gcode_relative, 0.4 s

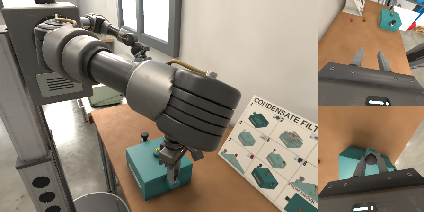R 322 -394 936, 0 0 -100, -85 -53 0, 30. L 487 240 1035, -2 -85 -53, -100 1 1, 40. Base. Camera 81 -813 1454, 36 80 -48, 91 -41 0

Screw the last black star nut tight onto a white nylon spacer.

T1 G91 G1 X-0.1 Y-0.1 Z0.8 A-0.3 B0.0 C-42.2 S23.6
